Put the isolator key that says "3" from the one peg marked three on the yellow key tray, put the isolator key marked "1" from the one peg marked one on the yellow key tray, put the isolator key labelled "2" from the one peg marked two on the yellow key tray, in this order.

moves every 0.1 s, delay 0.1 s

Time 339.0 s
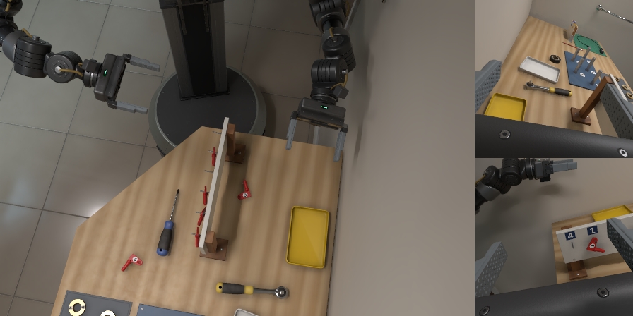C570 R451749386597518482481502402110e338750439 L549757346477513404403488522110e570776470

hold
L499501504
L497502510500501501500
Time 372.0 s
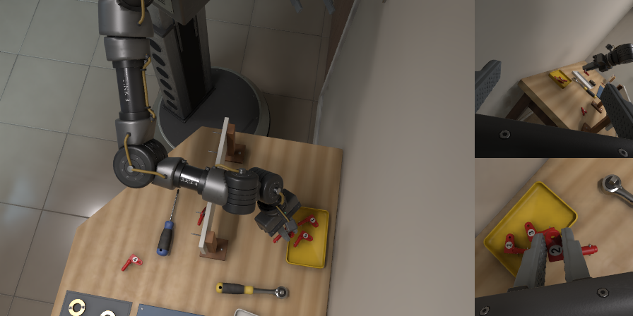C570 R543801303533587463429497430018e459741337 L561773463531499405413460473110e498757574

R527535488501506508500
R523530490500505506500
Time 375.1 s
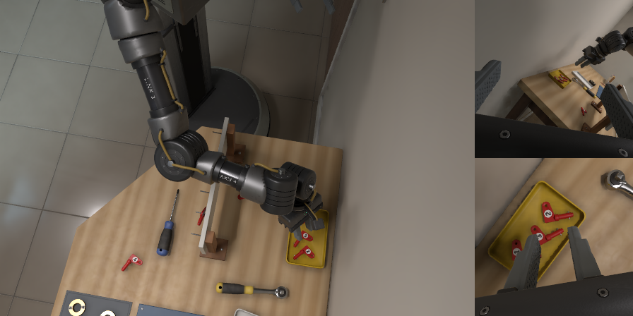C570 R547795307520590461424489436031e472740339 L561773464530498405412460473110e498757574

R494483507e498462476
R492485505e497459476
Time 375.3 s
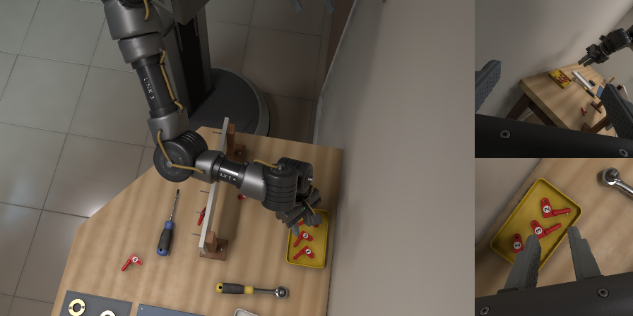C570 R546792308520590461424489436031e471733334 L561773463530498405413460473110e498757574

R493491505e499472485
R496496502501500501500e501486493
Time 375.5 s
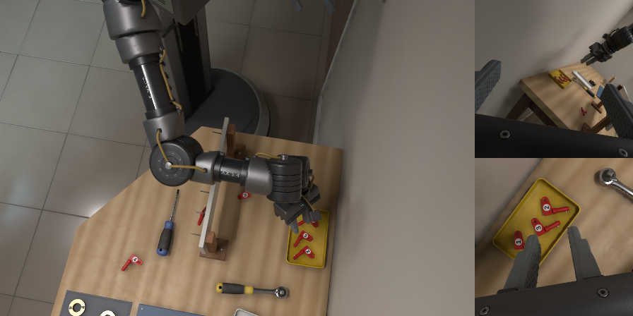C570 R544789309520590461424489436031e470727331 L561773463530498405413460473110e498757574

hold
hold
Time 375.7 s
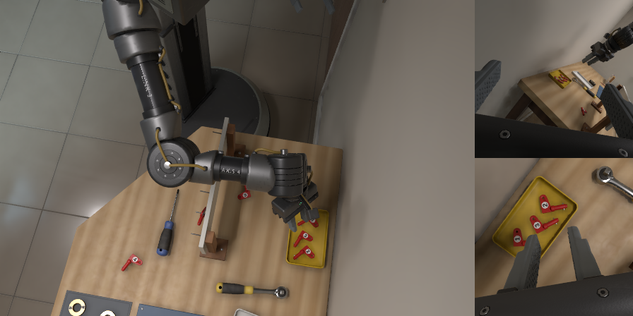C570 R543788309519590461424489436031e470726330 L561773463530498405413460473110e498757574

hold
hold
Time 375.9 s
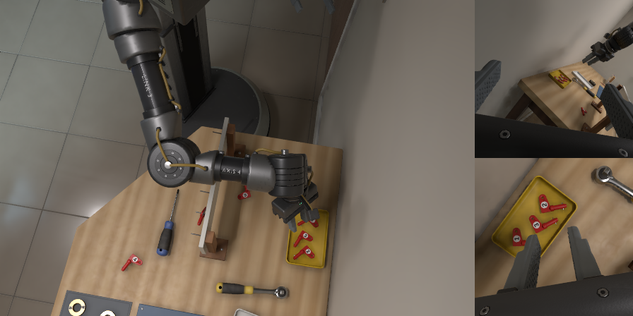C570 R543789309519590462424489436031e470726330 L561773463530498405413460473110e498757574

hold
hold
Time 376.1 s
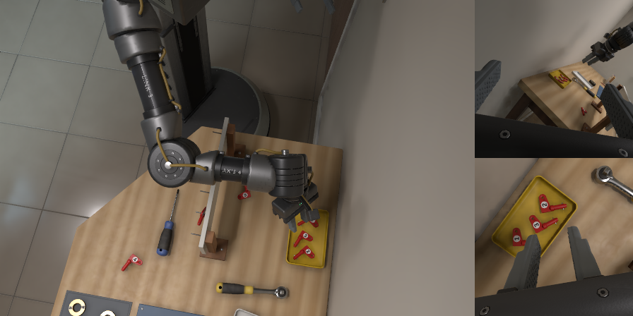C570 R543789309519590462424489436031e470726330 L561773463530498405413460473110e498757574

hold
hold
